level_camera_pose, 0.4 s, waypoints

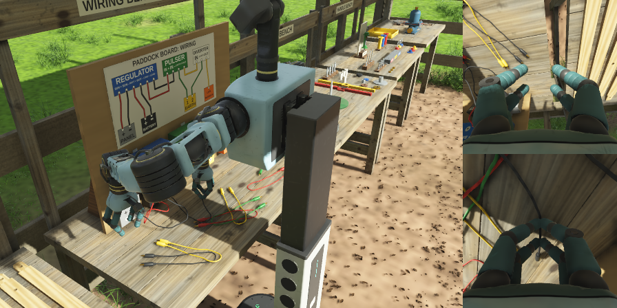R -131 945 1339, 1 100 0, -99 1 16, 0, tips 18 -4 132, 19 6 132, -19 5 132, -19 -5 132. L -328 756 916, -5 100 4, -69 0 -72, 35, tips 19 26 131, 19 -26 131, -19 -26 131, -19 26 131. Base. Camera 992, -1 49 87, 100 2 0
R467736585501600500401501516000t500500500i500500500m500500500r500500500 L418689479495600504431500428035t500500500i500500500m500500500r500500500 B500500500

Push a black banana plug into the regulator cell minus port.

R467742580500600500401500516000t500491499i500504497m500506497r500494498 L418689479495600504431500428036
